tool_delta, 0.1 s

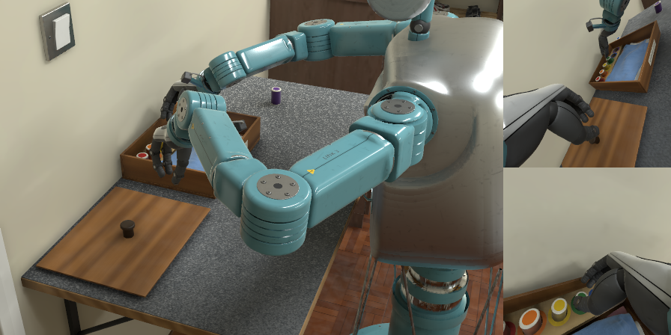R -194 761 1447, -48 86 -17, -40 -4 92, 28, tips 15 25 124, 21 68 125, 4 69 126. L -149 692 1088, -10 99 4, 61 9 -79, 18, tips 15 -31 124, 21 -64 125, 4 -64 125. Base. Camera 845, 1 53 85, 100 -1 0

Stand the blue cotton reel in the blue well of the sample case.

R501502493499500501504t500497501i500503500m500503500 L500500500500500500501t500501500i500500500 B500500500
